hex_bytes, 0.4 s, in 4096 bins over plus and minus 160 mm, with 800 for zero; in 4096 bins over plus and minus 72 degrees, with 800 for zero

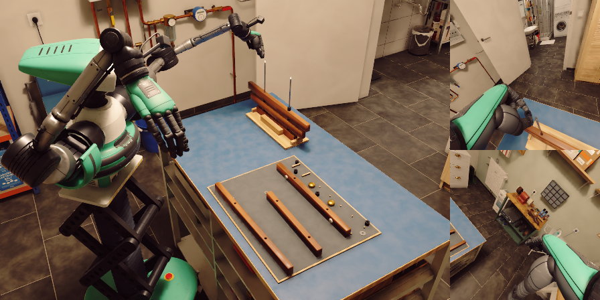R -151 502 753, 0 100 0, 70 0 -72, 96, tips 15 -12 123, 21 106 124, 4 106 125, -13 107 122, -28 104 102. L 132 758 1784, 36 93 -10, -31 1 -95, 3, tips 15 -34 124, 16 -60 126, 6 -44 65, -10 -41 58, -22 -42 52. Base. Camera 1096, -3 58 81, 100 5 0

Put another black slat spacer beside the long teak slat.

80080080080080080000080080080080080080080080080080080080080080080085B84E822800800800FFF800800800800800800800800800800800800800800800800800800
